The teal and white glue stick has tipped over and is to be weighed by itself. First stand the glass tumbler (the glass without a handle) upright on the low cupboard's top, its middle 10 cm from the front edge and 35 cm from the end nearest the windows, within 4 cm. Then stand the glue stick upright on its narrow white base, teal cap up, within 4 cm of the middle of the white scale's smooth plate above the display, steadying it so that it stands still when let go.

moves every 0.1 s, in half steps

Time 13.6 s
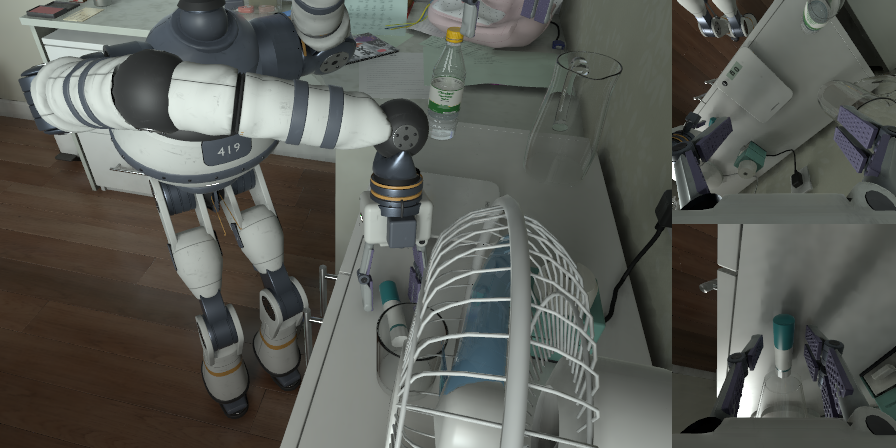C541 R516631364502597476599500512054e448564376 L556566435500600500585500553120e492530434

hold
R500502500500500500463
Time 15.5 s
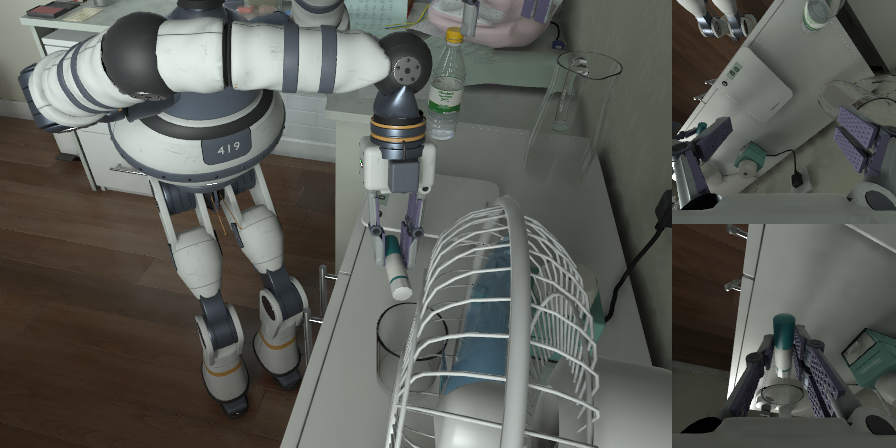C541 R516614368503597476599500512024e447555380 L556566435500600500585500553120e492530434

R506498513511506496500
R511496522519510494500e501516491
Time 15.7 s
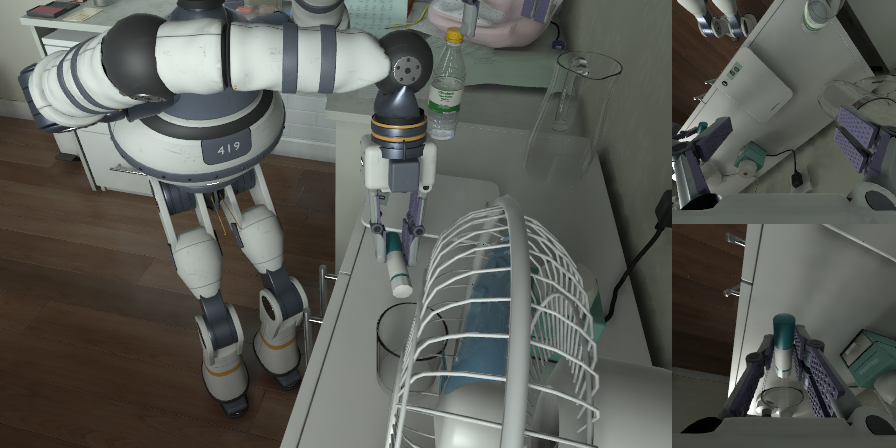C541 R516614369503598480599499510024e447556379 L556566435500600500585500553120e492530434

R514496529527512491500
R515494533532514489500
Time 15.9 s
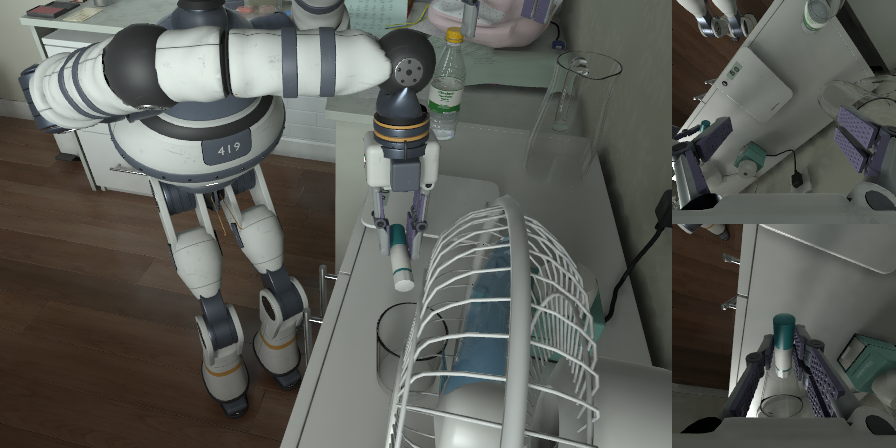C541 R518613373506599490600494505024e447558378 L556566435500600500585500553120e492530434

R518492536534514489500
R520492540536514488500
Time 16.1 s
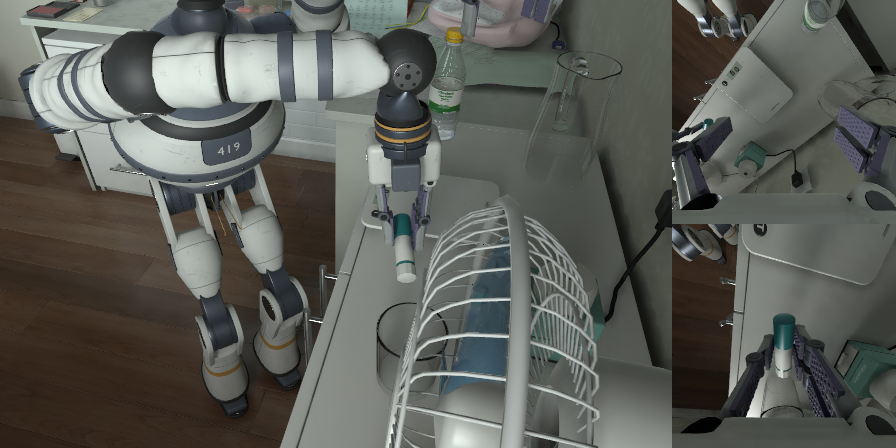C541 R520612377510599502600490499024e447559377 L556566435500600500585500553120e492530434

R519494538536516488500
R518494536536516488500
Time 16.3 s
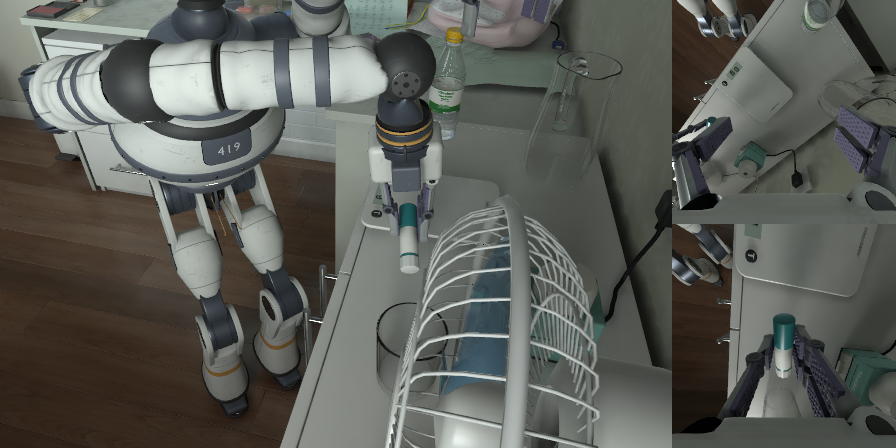C541 R522612381514598513599487492024e446560376 L556566435500600500585500553120e492530434

R519492538536516488500
R520492540536516488500
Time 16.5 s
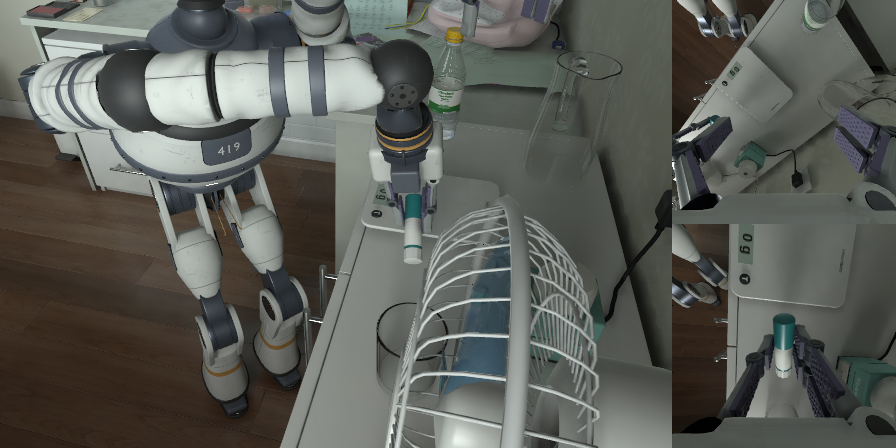C541 R524611385519595524598484484024e446562374 L556566435500600500585500553120e492530434

R519492538536516488500
R519492538536516488500
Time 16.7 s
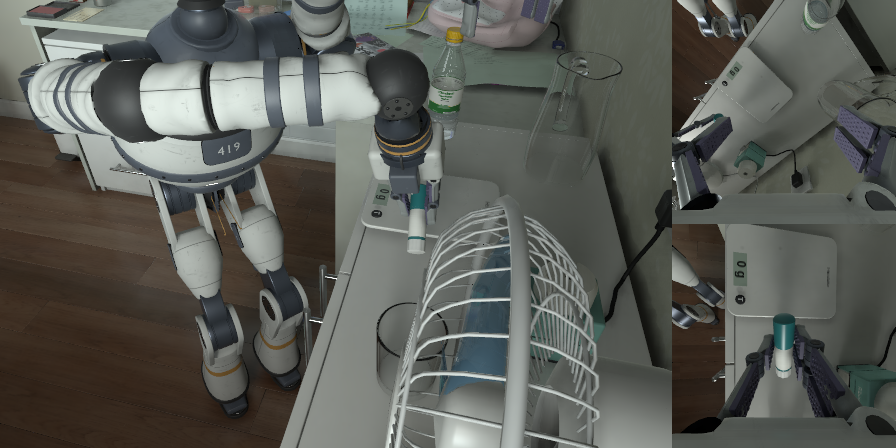C541 R526610388525591535596483477024e445564372 L556566435500600500585500553120e492530434

R519492538536516488500
R519492538536516488500e482534472
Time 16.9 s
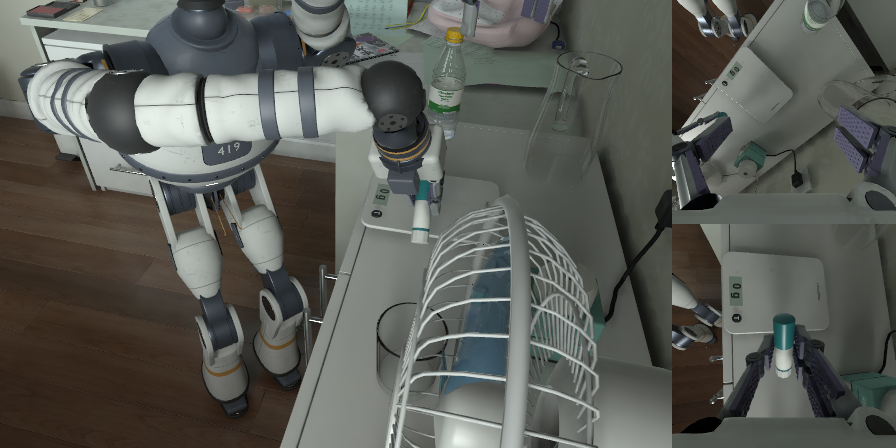C541 R528609392530585544594482470024e443566370 L556566435500600500585500553120e492530434

R518492536536516488500
R518492536536516488500
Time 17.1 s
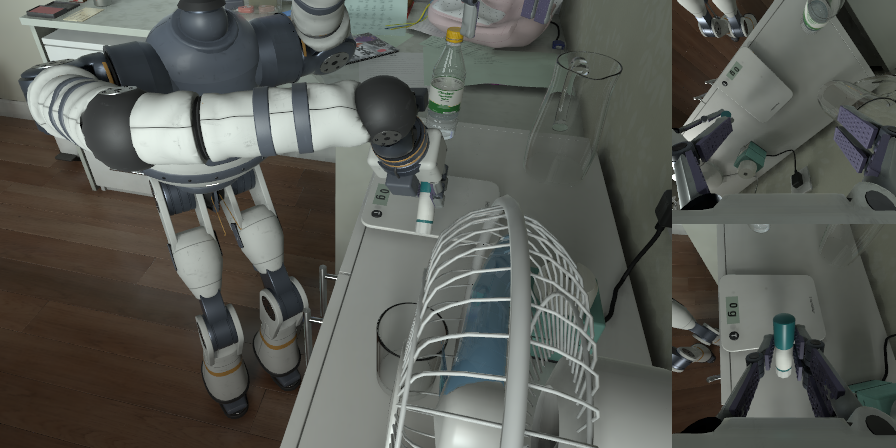C541 R530609396536578552591483462024e442570367 L556566435500600500585500553120e492531434

R519488538535516486500
R519490538535516486500
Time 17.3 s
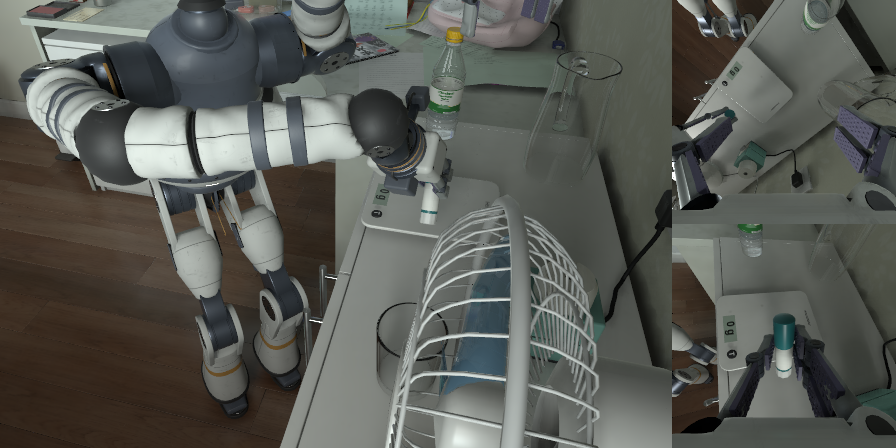C541 R532607400542569558588484455024e440572365 L556566435500600500585500553120e492531434

R518492536538516487500
R518492536538514487500
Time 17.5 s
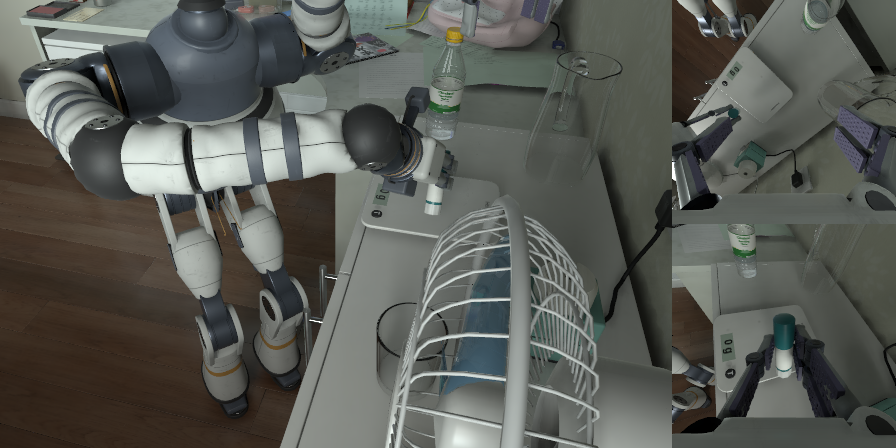C541 R533607403549559564585487448024e439576363 L556566435500600500585500553120e492531434

R518492536536514488500
R519490538536516488500
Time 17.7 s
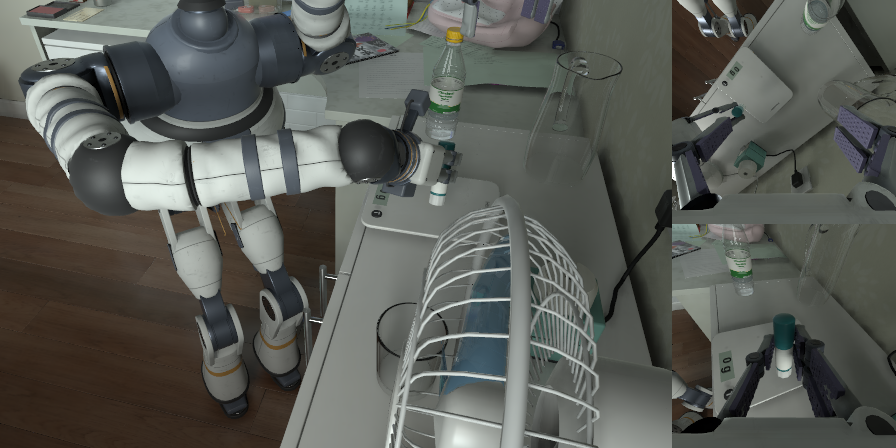C541 R535606407554549568582490443024e437580361 L556566435500600500585500553120e492531434

R518490536536516488500
R518496536536516488500
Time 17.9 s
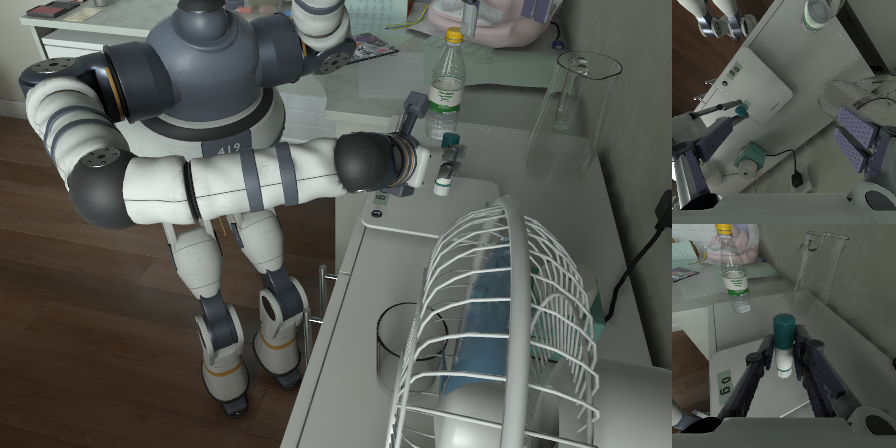C541 R537605411560538571578494437024e436584360 L556566435500600500585500553120e492531434

R517504532534514489500e491566497
R512530523524510490500e494570502
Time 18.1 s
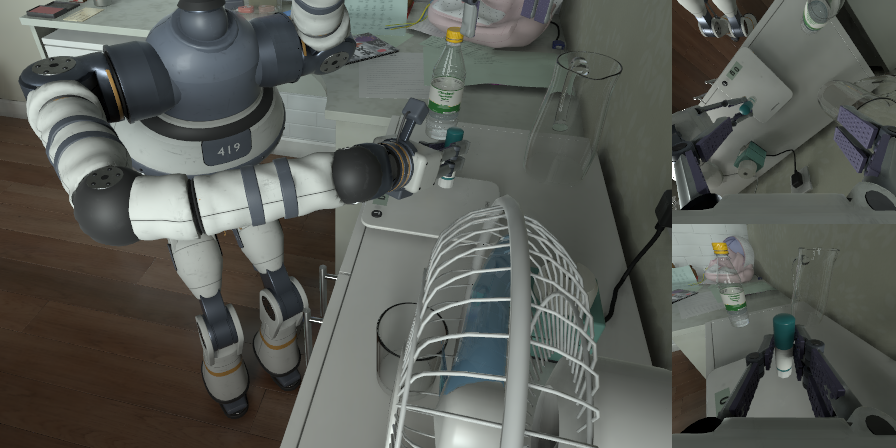C541 R539605414564528571575499433024e436590360 L556566435500600500585500553120e492530434

R507554515515506493500e495566504
R503558508e496550506
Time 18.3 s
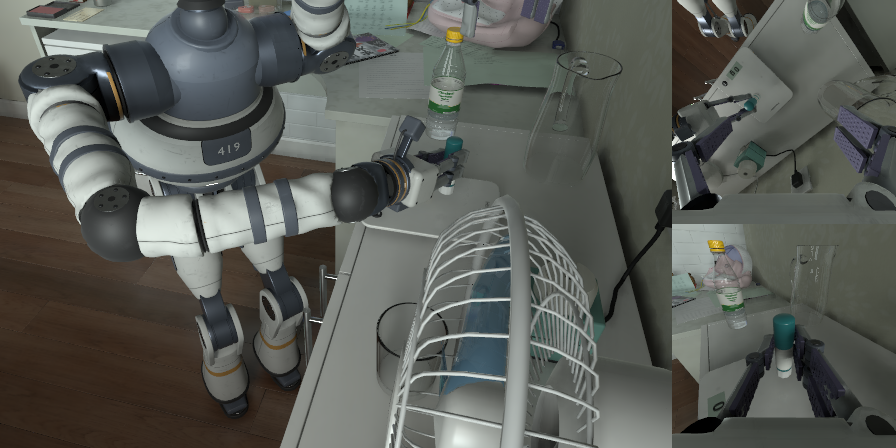C541 R539612415566524571574500432024e435597360 L556566435500600500585500553120e492530434

R501544502e497534505
R500528500
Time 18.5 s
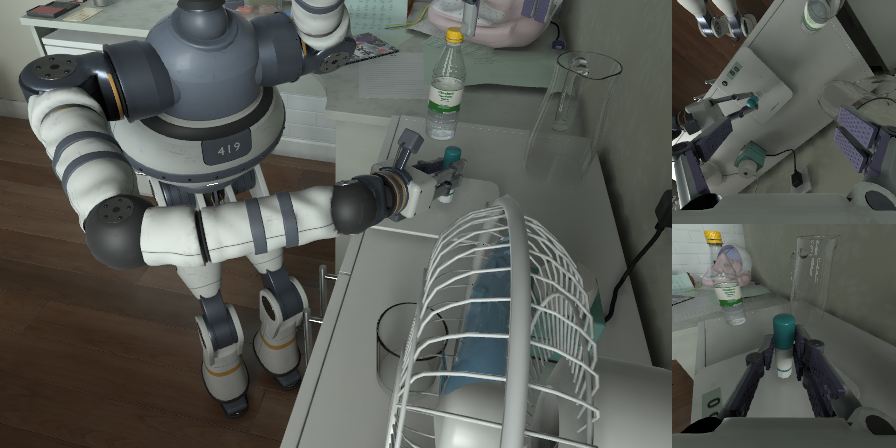C541 R540614415566524571573500432024e435601361 L556566435500600500585500553120e492530434

R500522500
R500510500
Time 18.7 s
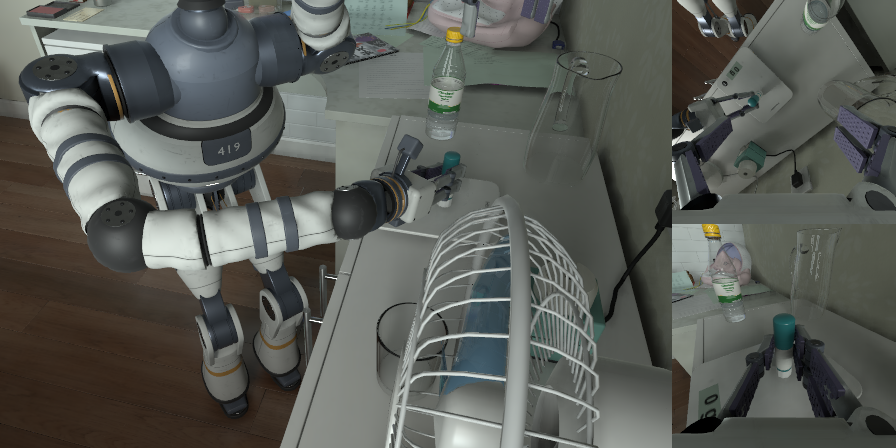C541 R540617415566524571574500432024e435602361 L556566435500600500585500553120e492530434

hold
hold
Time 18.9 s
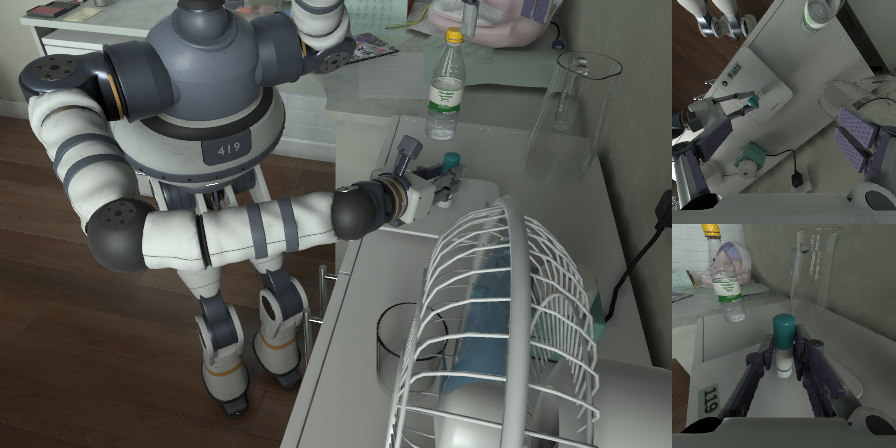C541 R540617415566524571574500432024e435602361 L556566435500600500585500553120e492530434

R500502500501500502528
hold
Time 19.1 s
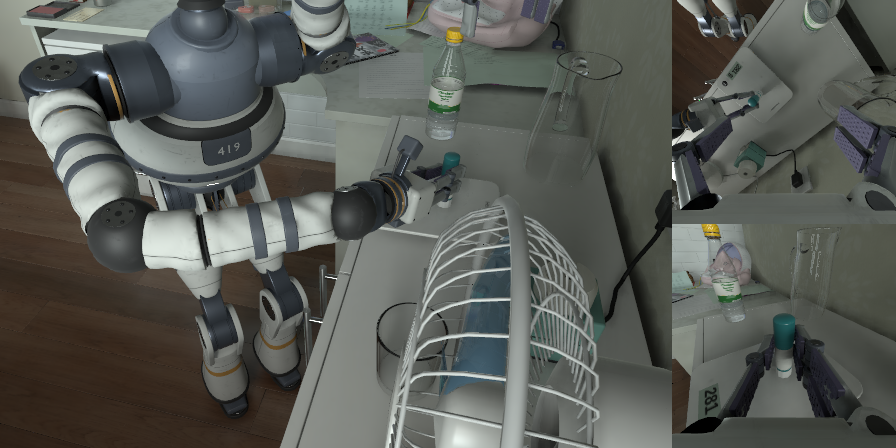C541 R540617415566524571573500432024e435602361 L556566435500600500585500553120e492530434

hold
hold
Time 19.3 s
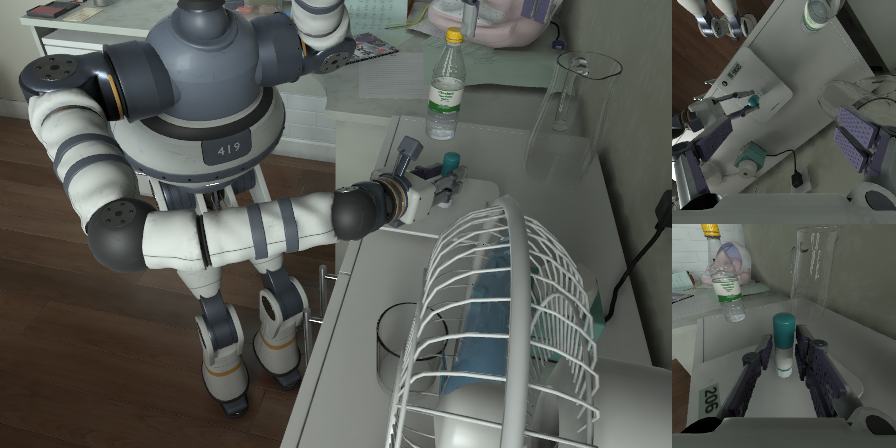C541 R540617415566524571574500432039e435602361 L556566435500600500585500553120e492530434

hold
hold
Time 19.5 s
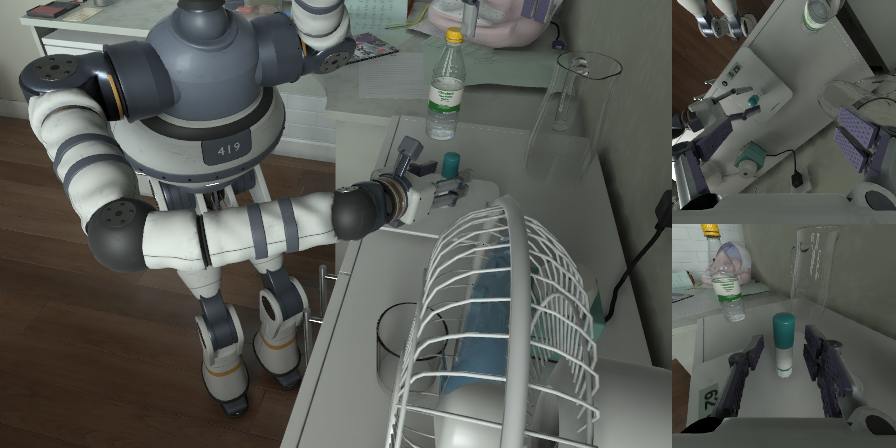C541 R540617415566524571573500432052e435602361 L556566435500600500585500553120e492530434

R494496494500500500507
R484492482
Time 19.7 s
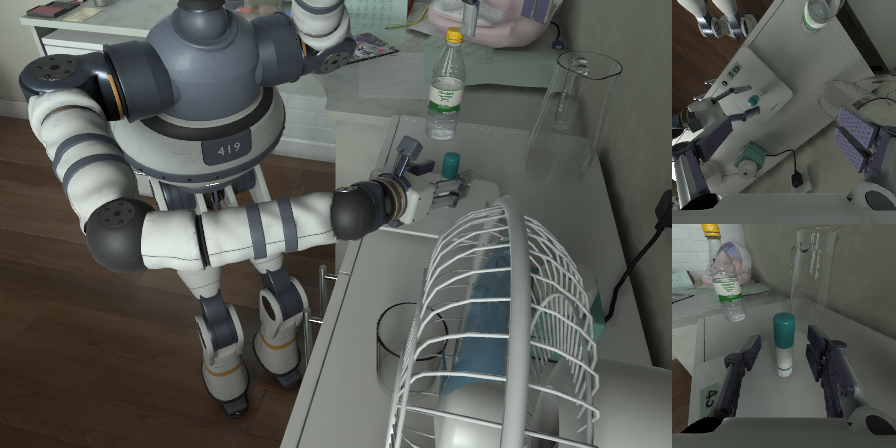C541 R539617414566524571573501432059e435602361 L556566435500600500585500553120e492530434

R470480466500500500511
R458466455
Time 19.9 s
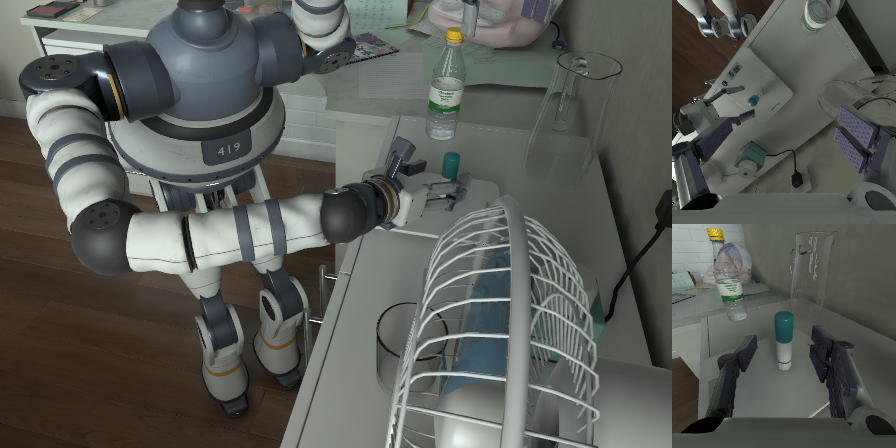C541 R535615411566524571573500432070e432601359 L556566435500600500585500553120e492530434

R455450452
R458436457e458468476
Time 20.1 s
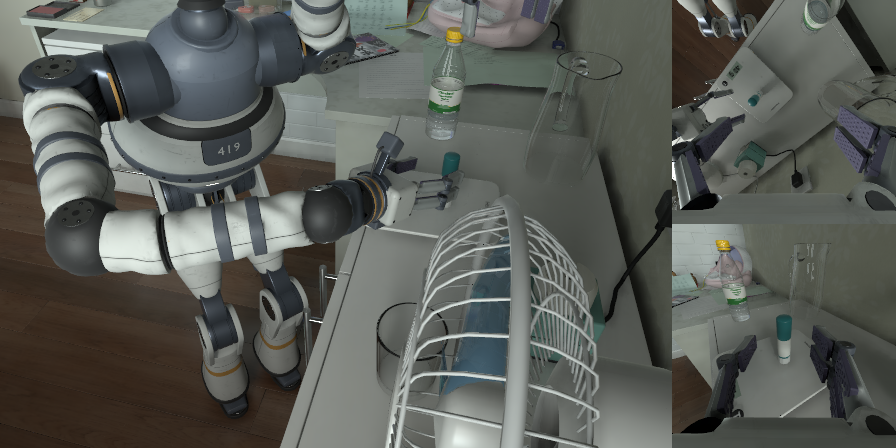C541 R531610406566524571573500432070e427598356 L556566435500600500585500553120e492530434

R470434468e469470483
R480448479
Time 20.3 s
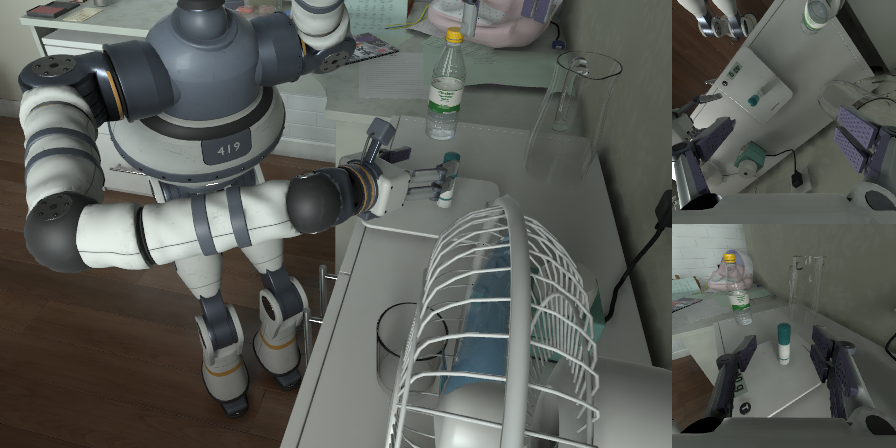C541 R528603403566524571573500432070e423595354 L556566435500600500585500553120e492530434

R490468489500500500500
hold
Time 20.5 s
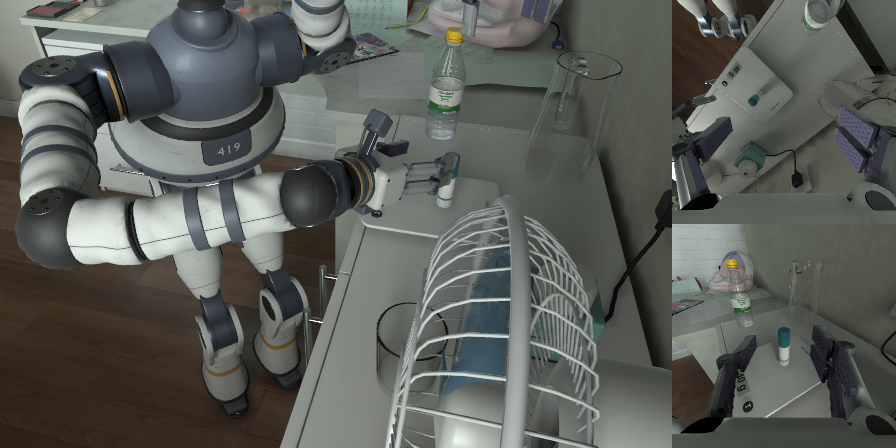C541 R527600402566525571573500432070e422593353 L556566435500600500585500553120e492530434

hold
R500500500
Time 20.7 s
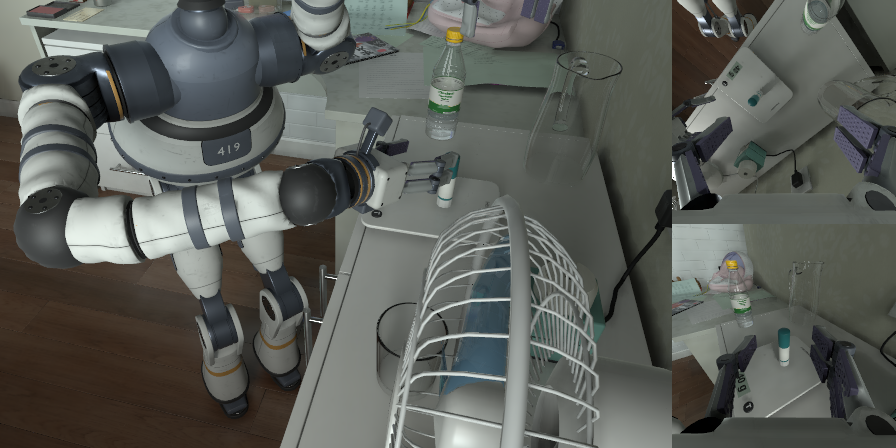C541 R527600402566525571573500432070e422592353 L556566435500600500585500553120e492530434

hold
hold
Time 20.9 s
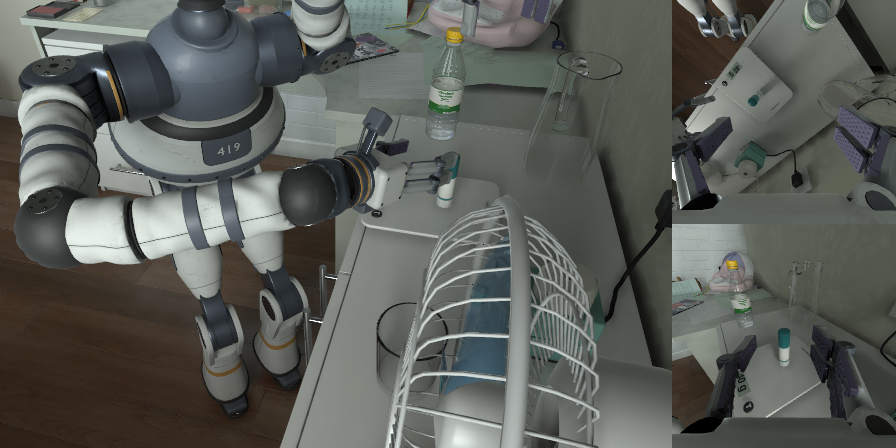C541 R527600402566524571573500432070e422593353 L556566435500600500585500553120e492530434

hold
hold
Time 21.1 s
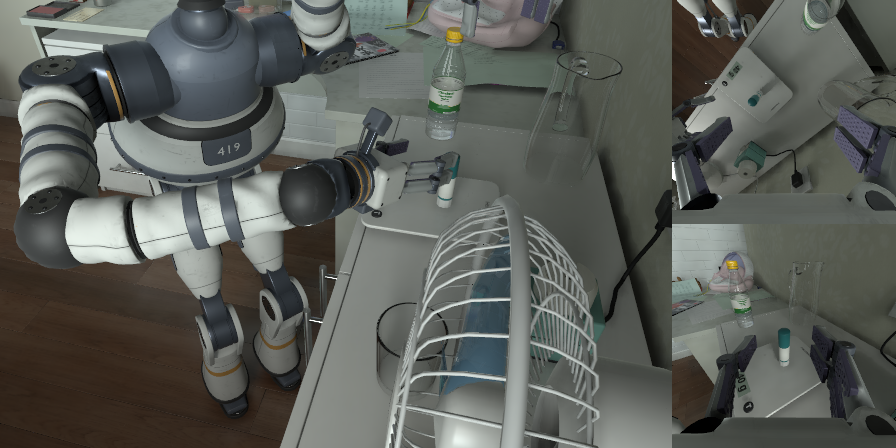C541 R527600402566524571573500432070e422593353 L556566435500600500585500553120e492530434

hold
hold
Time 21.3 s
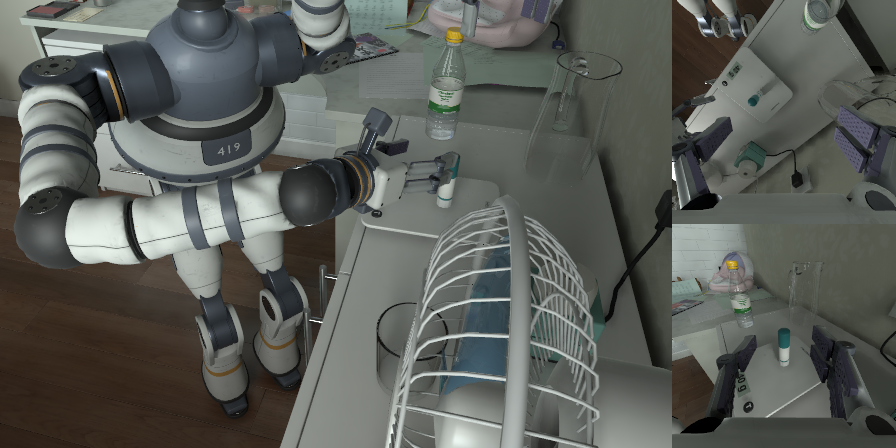C541 R527600402566524571573500432070e422593353 L556566435500600500585500553120e492530434

done
